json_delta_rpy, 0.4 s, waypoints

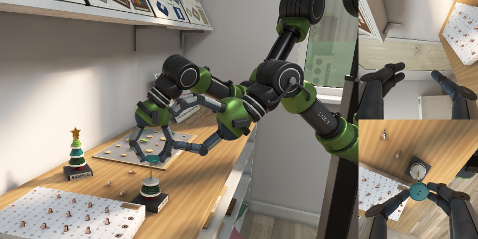R 574 163 958, 0 0 -100, -96 -27 0, 34, tips 0 -25 145, 12 26 146, -12 25 146. L 507 338 1092, 96 26 -13, -13 -3 -99, 53, tips 0 35 145, 12 -35 146, -12 -35 146. Base. Camera 512 907 1265, -1 -96 -26, -100 0 4

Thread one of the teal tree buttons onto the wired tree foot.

{"right": {"position": {"x": 2.0, "y": -8.0, "z": 0.0}, "grip": 0.15, "thumb": {"thumb_x": 0.0, "thumb_y": 14.7, "thumb_z": -4.9}, "index": {"index_x": 0.0, "index_y": -13.7, "index_z": -3.9}, "middle": {"middle_x": 0.0, "middle_y": -12.7, "middle_z": -3.8}}, "left": {"position": {"x": 0.0, "y": -0.7, "z": 0.2}, "rotation": {"roll": -0.3, "pitch": 0.5, "yaw": -0.3}, "thumb": {"thumb_x": 0.0, "thumb_y": 0.3, "thumb_z": 0.0}, "index": {"index_x": 0.0, "index_y": 0.4, "index_z": -0.2}, "middle": {"middle_x": 0.0, "middle_y": 0.4, "middle_z": -0.2}}, "base": {"forward": -0.7, "left": 0.2, "turn_left": 0.1}}
